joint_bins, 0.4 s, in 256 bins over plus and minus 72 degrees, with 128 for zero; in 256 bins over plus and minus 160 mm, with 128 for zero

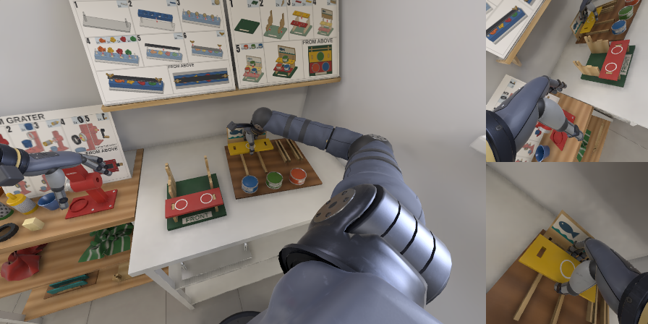R joints 23 72 -26 97 44 -66 53, 531 -522 82, 0 0 -100, 85 -53 0, 66, tips 15 7 125, 21 87 125, 4 88 125, -13 88 122, -27 84 109. L joints 80 23 -68 78 88 -70 -18, 608 16 213, 0 0 -100, -37 93 0, 96, tips 15 12 123, 21 -106 124, 4 -106 125, -13 -107 122, -28 -104 102. Torso joints 738. Base. Head -45 44. Camera 109 -59 593, 51 -51 -70, -71 -71 0

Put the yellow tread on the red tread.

140 130 132 150 133 102 136 135 128 125 129 128 130 128 128 129 128 129 129 128 128 128 128 128 128 128 127 128 128 128 255 128 128 128 128 128 128 128 128 128 128 128 128 128 128 128 128 128 128 128 128 128
